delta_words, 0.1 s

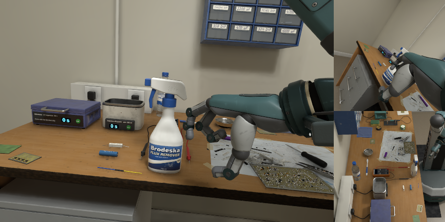R 64 134 286, -38 89 24, -54 -42 72, 38, tips 16 9 118, 15 81 115, 6 44 74. Camera 259, 2 24 97, 100 -7 0

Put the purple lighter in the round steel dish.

R right 11 down 8 away 32 tipnear 4 cw 8 tipleft 1 close 12t500511497i501492499m500500498
